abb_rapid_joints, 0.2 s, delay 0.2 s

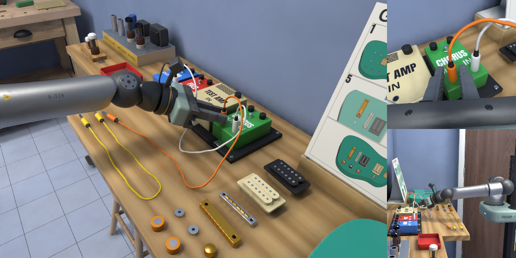R joints -87 84 -83 93 36 25 54, 643 295 76, 83 -39 -39, -42 -91 0, 21. Torso joints 470. Camera 266 -128 458, 46 65 -60, 82 -58 0
MoveAbsJ [-86.9,84.1,-83.0,92.6,35.6,24.9,54.1], vmax, fine, tool0;
g_MoveTo 21.4;
Set_torso [469.6];

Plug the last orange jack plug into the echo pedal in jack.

MoveAbsJ [-89.3,82.8,-83.9,94.0,35.1,26.3,53.9], vmax, fine, tool0;
